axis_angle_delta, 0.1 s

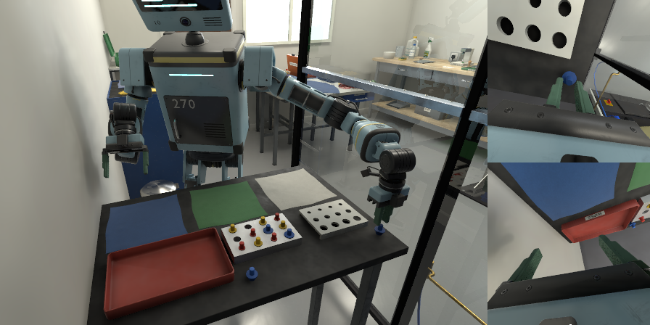R 432 -141 194, 63 22 -75, -34 94 -1, 110. L 380 677 56, 0 -1 -100, -51 86 0, 24. Base. Camera 1164 374 629, -88 -15 -45, -17 99 -2

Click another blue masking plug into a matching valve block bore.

right position: 0.0 0.0 0.0
left position: 0.0 0.2 -1.3
